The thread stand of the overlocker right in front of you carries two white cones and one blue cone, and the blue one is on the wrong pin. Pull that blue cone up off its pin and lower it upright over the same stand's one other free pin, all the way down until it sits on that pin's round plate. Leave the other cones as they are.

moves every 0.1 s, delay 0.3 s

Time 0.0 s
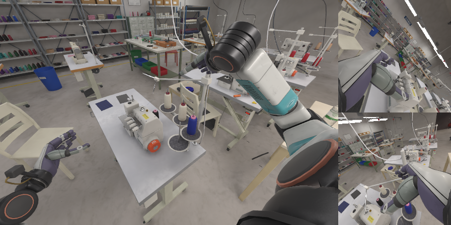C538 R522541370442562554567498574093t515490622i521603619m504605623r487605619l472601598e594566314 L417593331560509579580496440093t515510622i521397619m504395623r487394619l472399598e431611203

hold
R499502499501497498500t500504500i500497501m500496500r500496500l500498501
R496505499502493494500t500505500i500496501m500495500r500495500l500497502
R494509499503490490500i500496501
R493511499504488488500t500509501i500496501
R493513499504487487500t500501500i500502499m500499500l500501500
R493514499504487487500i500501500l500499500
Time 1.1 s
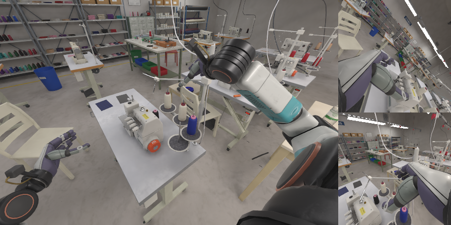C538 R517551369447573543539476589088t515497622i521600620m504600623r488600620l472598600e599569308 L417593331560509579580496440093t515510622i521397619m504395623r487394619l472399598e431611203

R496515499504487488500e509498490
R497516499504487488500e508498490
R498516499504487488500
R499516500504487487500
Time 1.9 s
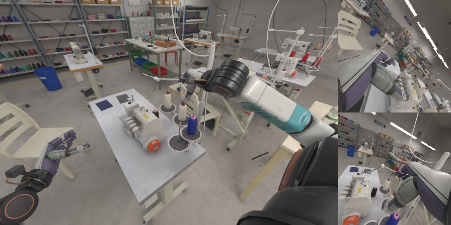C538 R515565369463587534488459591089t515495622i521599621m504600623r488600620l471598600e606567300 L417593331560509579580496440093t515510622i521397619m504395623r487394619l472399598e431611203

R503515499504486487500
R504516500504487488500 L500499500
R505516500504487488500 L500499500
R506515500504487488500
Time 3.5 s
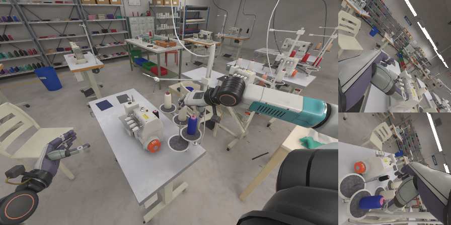C538 R526592369505590544407488536089t515495622i521599621m504600623r488600620l471598600e615551296 L417593331560509579580496440093t515510622i521397619m504395623r487394619l472399598e431611203

R505504498502494494500
R502501499
hold
L499500501
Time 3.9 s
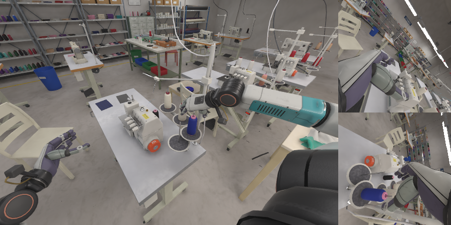C538 R529595369510587549402500521089t515495622i521599621m504600623r488600620l471598600e615551296 L417592331560509579580496440093t515510622i521397619m504395623r487394619l472399598e431611203

hold
hold
hold
hold
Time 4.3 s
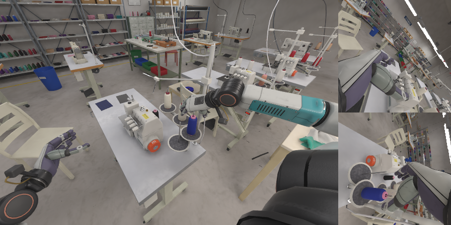C538 R529596370510587549402500521089t515495622i521599621m504600623r488600620l471598600e615550296 L417593331560509579580496440093t515510622i521397619m504395623r487394619l472399598e431611203

R502499498
hold
hold
hold
R500502501t500499500
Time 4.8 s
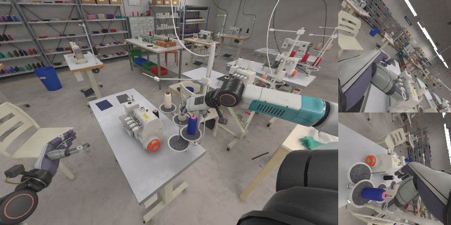C538 R529596369510587549402500521089t515495622i521599621m504600623r488600620l471598600e615551296 L417593331560509579580496440093t515510622i521397619m504395623r487394619l472399598e431611203

R502511506t500502500i500497501m500496500r500496500l500497501
R503522512t500506500i500493502m500493500r500493500l501495503
R504531517t500510500i500490502m500490500r500490500l501492503
R504535519t500510500i500489502m500489500r500490500l500495502
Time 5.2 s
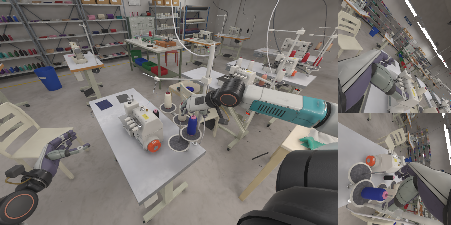C538 R530596369510587549402500521089t515495622i521599621m504600623r488600620l471598600e615551296 L417593331560509579580496440093t515510622i521397619m504395623r487394619l472399598e431611203

R504532518t500510500i500489501m500489500r500489500l500494502
R503525514t500509500i500489500m500489500r500489500l500495502
R502517509t500508500i500490500m500489500r500489500e492487515
R502511506t500507500i500491500m500489500r500489500l500495502
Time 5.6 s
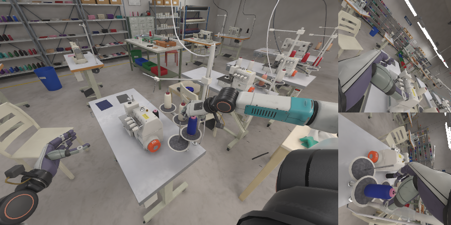C538 R531610377511587549402500521068t515505622i521587623m504588623r488588620l472590604e612546303 L417593331560509579580496440093t515510622i521397619m504395623r487394619l472399598e431611203

R502505503t500506500i500490500m500489500r500489500l500493502
Rt500507500i500495500m500495500r500495500l500491502
R500500499t500507500i500495500r500496500l500489502
Rt500501499m500498499r500495500l500489501
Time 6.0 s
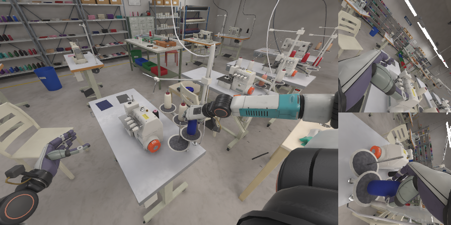C538 R532618381510587549402500521045t515515622i521575623m504574623r488575620l472584606e609542308 L417593331560509579580496440093t515510622i521397619m504395623r487394619l472399598e431611203

Rt501509497i500491498m500494498l500491500
Rt502516496i499489498m500492498
Rt502513497i499492498m500495498
Rt502516497i499490499m500492499r500497500l500496500
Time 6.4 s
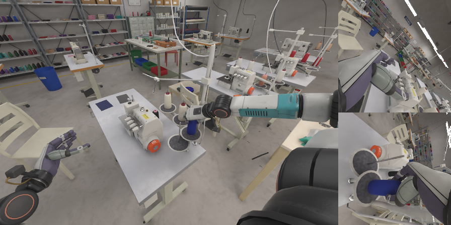C538 R532618381510587549402500521040t515517622i521570623m504572623r488568620l472571608e609543308 L417593331560509579580496440093t515510622i521397619m504395623r487394619l472399598e431611203

Rr500496500
Rt501515497i500489498
hold
hold
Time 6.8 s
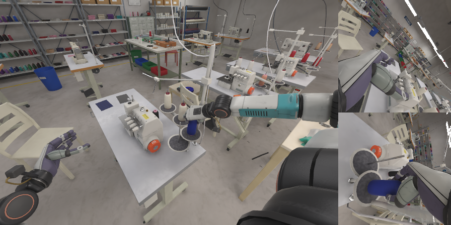C538 R532618381510587549402500521038t515518622i521569623m503571623r488565620l472567607e609542308 L417593331560509579580496440093t515510622i521397619m504395623r487394619l472399598e431611203

R500500500
R499500500
hold
hold
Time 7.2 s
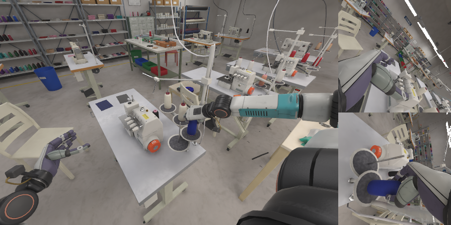C538 R532618381510587549402500521037t515517622i521568623m503570624r488562620l472564608e609543308 L417593331560509579580496440093t515510622i521397619m504395623r487394619l472399598e431611203

R500490500
R500480500
R500468500
R500458499t500518496
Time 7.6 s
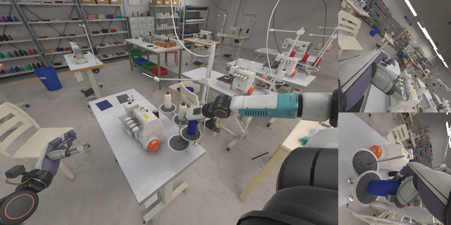C538 R532616381510587549402500521037t516517622i521568623m503570624r488562620l472564608e610543307 L417593331560509579580496440093t515510622i521397619m504395623r487394619l472399598e431611202

R500453500t500520495i499489497m501493497
R500452500t500522494i499487497m501492497
R500452500t500523494m501491497
R499452499
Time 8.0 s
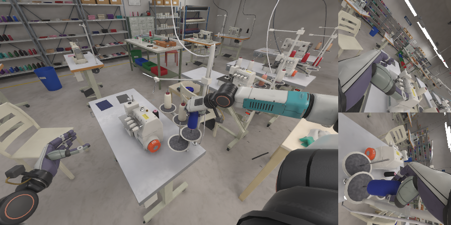C538 R532600381510587549402500521037t515517622i521568623m503570624r488562620l472564608e612546302 L417593331560509579580496440093t515510622i521397619m504395623r487394619l472398598e431611203

R496453497i500486497
R490458493
R478475484
R467492476
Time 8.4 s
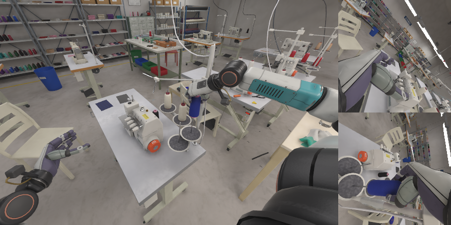C538 R532582381510587549402500521036t515518622i521568623m504570623r488562620l472564608e612547302 L417593331560509579580496440093t515510622i521397619m504395623r487394619l472398598e431611203

R464503474
R467509476
R480513485
R492514493
